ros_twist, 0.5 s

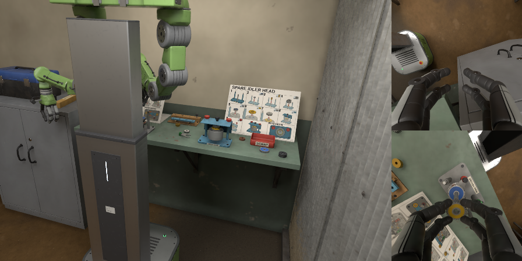R 368 124 155, 0 0 -100, -86 51 0, 14, tips 19 -15 146, 18 15 145, -18 14 146, -18 -16 145. L 146 572 70, 0 0 -100, 34 94 0, 24, tips 19 20 146, 18 -20 147, -18 -20 147, -18 19 147. Base. Camera -1030 -613 626, 89 25 -37, 28 -96 4

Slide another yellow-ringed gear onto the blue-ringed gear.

right_twist: {linear: {x: -0.012, y: -0.021, z: -0.024}, angular: {x: 0.00, y: 0.00, z: 0.00}}
right_gripper: {position: 0.001}
right_thumb: {thumb_x: 0.000, thumb_y: 0.000, thumb_z: 0.000}
right_index: {index_x: 0.000, index_y: 0.000, index_z: 0.000}
right_middle: {middle_x: 0.000, middle_y: 0.000, middle_z: 0.000}
right_ring: {ring_x: 0.000, ring_y: 0.000, ring_z: 0.000}
left_twist: {linear: {x: 0.000, y: 0.000, z: 0.000}, angular: {x: 0.00, y: 0.00, z: 0.00}}
left_gripper: {position: 0.023}
left_thumb: {thumb_x: 0.000, thumb_y: 0.000, thumb_z: 0.000}
left_index: {index_x: 0.000, index_y: 0.000, index_z: 0.000}
left_middle: {middle_x: 0.000, middle_y: 0.000, middle_z: 0.000}
left_ring: {ring_x: 0.000, ring_y: 0.000, ring_z: 0.000}
cmd_vel: {linear: {x: 0.000, y: 0.000}, angular: {z: 0.000}}
